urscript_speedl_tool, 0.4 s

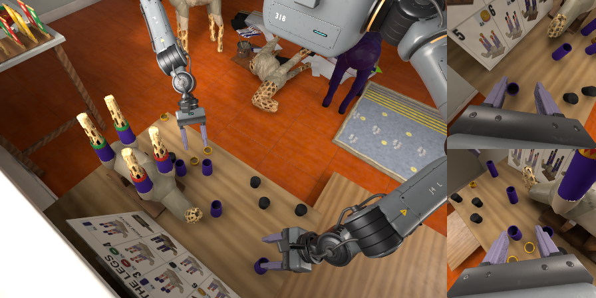R -72 702 493, 17 72 -68, -97 0 -25, 56. L 144 709 144, -57 82 8, 13 -1 99, 56. Base. Camera 838, 3 83 56, 100 -3 0

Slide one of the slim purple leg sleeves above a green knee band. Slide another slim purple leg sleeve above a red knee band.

speedl(in_tool([0.014, -0.063, 0.107, -0.05, 0.01, 0.06]), a=5) # right
rq_move(104) # right
speedl(in_tool([-0.037, -0.041, 0.048, 0.00, 0.00, 0.00]), a=5) # left
rq_move(102) # left
set_base([0.000, 0.000, 0.000])
